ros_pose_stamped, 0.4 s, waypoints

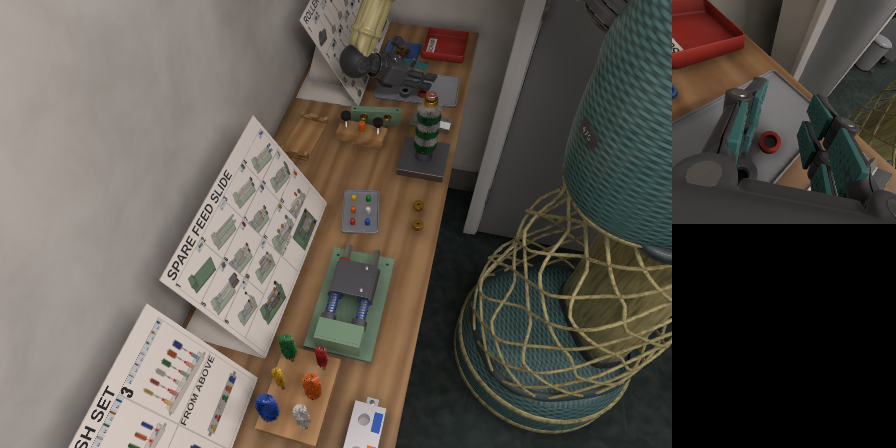R 368 -526 74, -85 -21 -49, -24 97 1, 42. Base. Camera 694 617 1021, -2 -58 -82, -99 11 -5
pose: {position: {x: 0.3679, y: -0.5263, z: 0.0742}, orientation: {x: 0.107, y: -0.855, z: 0.057, w: 0.504}}
gripper: {position: 0.0421}
base: {forward: 0.0000, left: 0.0000, turn_left: 0.000}

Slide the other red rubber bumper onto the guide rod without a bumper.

pose: {position: {x: 0.3691, y: -0.5282, z: 0.0377}, orientation: {x: 0.105, y: -0.855, z: 0.061, w: 0.503}}
gripper: {position: 0.0359}
base: {forward: 0.0000, left: 0.0000, turn_left: 0.001}
